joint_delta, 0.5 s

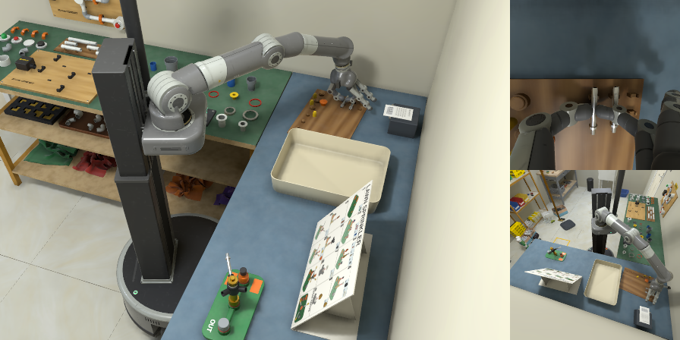R joints -32 81 7 34 -32 66 50, 743 439 23, 19 3 -98, 86 -48 16, 2, tips 0 -15 158, 30 119 162, 0 10 160, -30 121 160. Torso joints 828. Base. Camera 337 -1371 1413, 0 70 -71, 100 -1 0

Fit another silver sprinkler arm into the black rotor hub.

R500470497518500515493498t500505498i500490507m500492496r500485510 B500500500
